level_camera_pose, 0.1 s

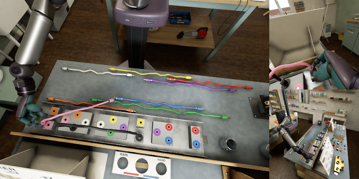R -409 563 93, 55 70 -45, -64 0 -77, 3, tips 13 35 123, 16 59 125, 6 46 63, -10 43 55, -22 42 50. Base. Camera 1506, 1 91 42, 100 -1 0
R398641273555570455436500423003t500500500i500500500m500500500r500500500l500500500 B500500500

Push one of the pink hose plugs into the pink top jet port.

R399642273555570455436500423000t509532484i506470484
